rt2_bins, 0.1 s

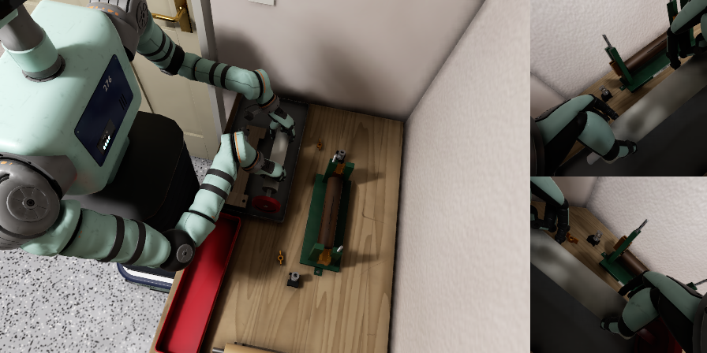R 407 101 856, 0 8 -100, 100 -5 0, 24, tips 13 15 105, 13 65 105, 5 38 53. L 411 244 848, 0 -23 -97, -100 4 -1, 24, tips 13 -14 104, 12 -65 105, 5 -37 53. Base. Camera 454 -355 1795, -7 44 -90, 98 19 2

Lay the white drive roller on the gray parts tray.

0 128 128 122 128 128 128 228 128 128 128 128 128 128 128 128 128 128 128 122 128 128 128 227 128 128 128 128 128 128 128 128 128 128 128 128
